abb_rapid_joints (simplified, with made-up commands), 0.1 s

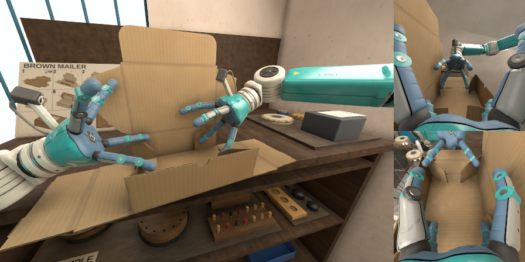R joints 64 42 -58 82 -53 62 -118, 478 -41 82, -24 83 -50, 78 -15 -61, 126, tips 0 -73 123, 72 0 123, 0 71 123, -72 0 123. L joints 11 24 -18 109 -51 43 -133, 421 83 137, 27 -90 35, -74 4 67, 126, tips 0 94 108, 94 0 110, 0 -93 112, -92 0 112. Torso joints 334. Base. Head -5 21. Camera 170 -8 204, 93 -7 -35, -8 -100 0
T_ROB_R: MoveAbsJ [63.8,41.9,-58.0,82.1,-53.2,61.7,-117.7], v10, fine, tool0;
T_ROB_R: g_MoveTo 126.1;
T_ROB_R: Set_thumb [0.0,-73.2,122.8];
T_ROB_R: Set_index [72.3,0.0,123.2];
T_ROB_R: Set_middle [0.0,71.4,123.2];
T_ROB_R: Set_ring [-72.3,0.0,123.2];
T_ROB_L: MoveAbsJ [11.4,24.1,-18.3,109.0,-51.0,42.7,-132.6], v10, fine, tool0;
T_ROB_L: g_MoveTo 126.1;
T_ROB_L: Set_thumb [0.0,93.6,108.1];
T_ROB_L: Set_index [93.8,0.0,109.8];
T_ROB_L: Set_middle [0.0,-92.8,111.6];
T_ROB_L: Set_ring [-91.7,0.0,112.5];
Set_torso [334.4];
Set_base [0.0,0.0,0.0];
Set_head [-4.6,20.5];

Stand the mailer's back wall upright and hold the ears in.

T_ROB_R: MoveAbsJ [62.7,44.0,-57.2,83.3,-52.6,62.6,-118.4], v100, fine, tool0;
T_ROB_R: Set_thumb [0.0,-73.6,122.6];
T_ROB_R: Set_index [72.6,0.0,123.1];
T_ROB_R: Set_middle [0.0,71.5,122.9];
T_ROB_R: Set_ring [-72.7,0.0,123.4];
T_ROB_L: MoveAbsJ [11.0,24.7,-18.3,108.0,-51.5,43.3,-133.0], v100, fine, tool0;
T_ROB_L: Set_index [94.3,0.0,108.7];
T_ROB_L: Set_middle [0.0,-103.9,94.5];
T_ROB_L: Set_ring [-104.2,0.0,94.3];
